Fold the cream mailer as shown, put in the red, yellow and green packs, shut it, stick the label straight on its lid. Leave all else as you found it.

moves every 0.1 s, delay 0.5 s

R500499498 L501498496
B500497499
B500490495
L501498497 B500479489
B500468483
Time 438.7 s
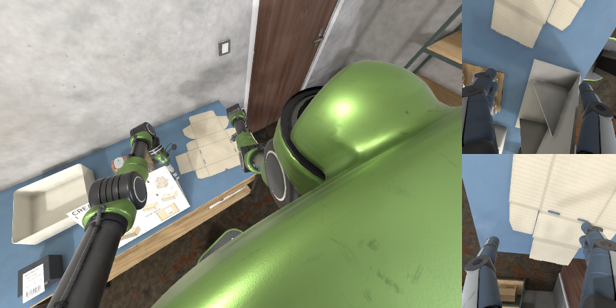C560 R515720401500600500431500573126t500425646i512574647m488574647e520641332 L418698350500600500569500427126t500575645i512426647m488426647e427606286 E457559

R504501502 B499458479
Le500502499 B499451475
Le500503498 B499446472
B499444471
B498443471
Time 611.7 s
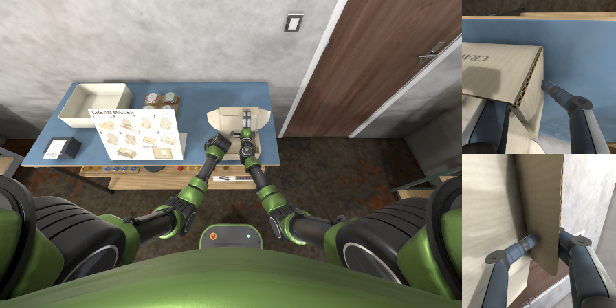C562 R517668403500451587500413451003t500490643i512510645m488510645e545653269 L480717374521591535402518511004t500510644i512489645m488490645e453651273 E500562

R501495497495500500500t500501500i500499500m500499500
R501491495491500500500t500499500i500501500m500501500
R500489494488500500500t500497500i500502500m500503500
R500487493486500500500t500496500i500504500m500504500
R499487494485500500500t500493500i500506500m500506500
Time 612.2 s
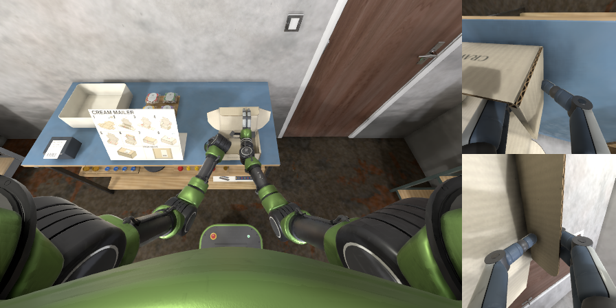C562 R517668403500450587500413450006t500488644i512511645m488511645e545652269 L480717374521591535402518511004t500510644i512489645m488490645e453651273 E500562

R499487494485499500500t500483501i500516500m500517501
R498486494486499500500t500480501i500518500m500519501
R498484492488499500500t500483501i500517500m500514501
R499479489490500500500t500494500i500506500m500504500
R499475486491500500500t500501500i500499500m500498500
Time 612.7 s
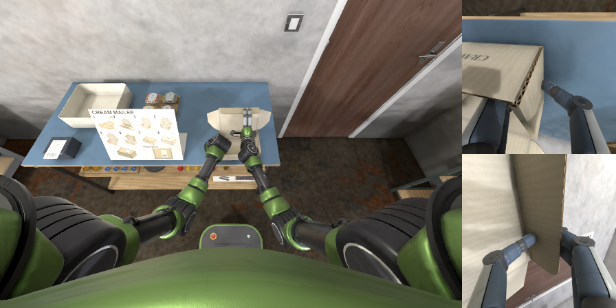C562 R518665402501463593500407463013t500485644i512515646m488515645e547654265 L480717374521591535402518511004t500510644i512489645m488490645e453651273 E500562

R499474481491500501500t500504500i500496500
R499477478491499501500
R500484482
R500491489497500500500
hold
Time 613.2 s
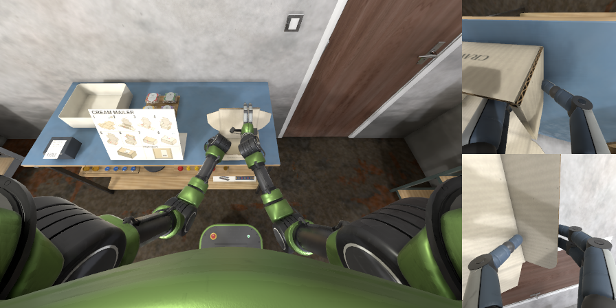C562 R517659399500480598500402480051t500465645i512534646m488532646e548654261 L480717374521591535402518511004t500510644i512489645m488490645e453651273 E500562

hold
hold
hold
hold
R504499495 Lt500491496i500508497m500510495
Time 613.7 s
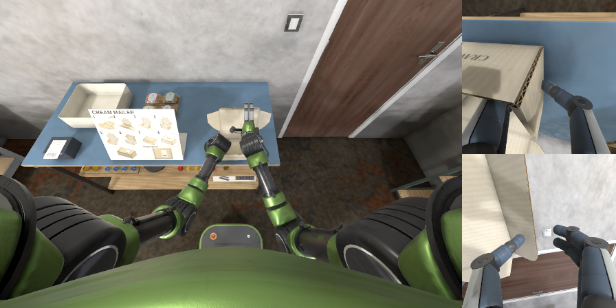C562 R517652393500490599500401490045t500469645i512531646m488530646e549655257 L480717374521591535402518511004t500510644i512489645m488490645e453651274 E500562

R510500490 Lt500499500i500501500m500501500
R520501480 Lt500501500i500499500m500499500
R529502471500500501500 Lt500502500i500497500m500497500
R535502468498502506500 Lt500503500i500496500m500497500
R537501469496504513500 L500498499t500509500i500492500m500491500
R536500475494507520500 L500493499t500518501i500484501m500483501
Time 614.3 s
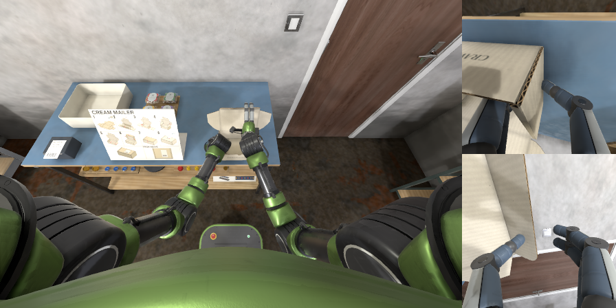C562 R517652393500490599500401490045t500469645i512531646m488530646e550655257 L480717374521591535402518511005t500511644i512489646m488490645e453651273 E500562

R535499479492509526500 L499485499t500525501i500477501m500476501
R534499483491510530500 L498471498t500528501i500473501m500472501
R534498484491510532500 L498459497i500480500
R534498484491510532500 L497452496
R535497483491511532500 L494453495501499499500
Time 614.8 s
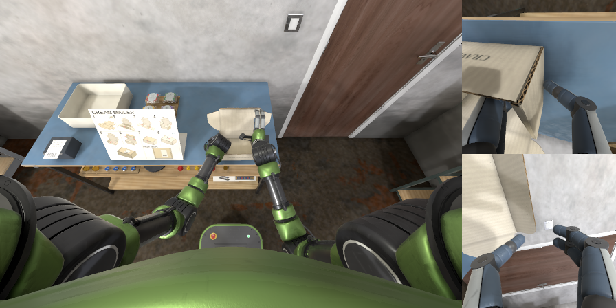C562 R528653383502492600506401492045t500469645i512530646m488530646e554655245 L480717374521591535402518511014t500516644i512484646m488485646e453651274 E500562

R535497483491511532500 L486461491503492497500
R536498483491511532500 L476471487507483495500
R536498483492510532500 L462478480511473492500
R537498483493510532500 L450482475515465490500
R537498483494510532500 L442482471517460489500
